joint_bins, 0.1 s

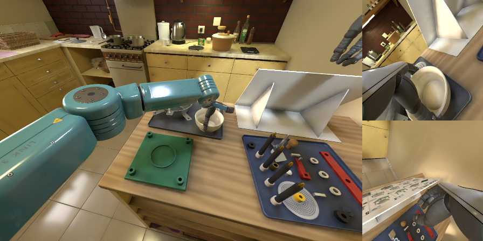R joints 137 34 -111 42 86 -110 77, 581 -438 1185, -6 25 -97, 17 -95 -26, 24, tips 15 27 124, 24 67 126, 6 66 125. L joints 100 -6 -96 59 63 -60 54, 619 -109 913, 0 0 -100, -94 35 0, 96, tips 16 22 117, 21 -116 118, 4 -114 121. Torso joints 239. Base. Camera 180 3 1299, 74 2 -67, 3 -100 0

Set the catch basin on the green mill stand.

128 128 128 128 128 128 128 64 128 128 128 128 128 128 128 128 128 128 128 128 128 128 128 128 255 128 128 128 127 129 128 128 128 128 128 128 128 128
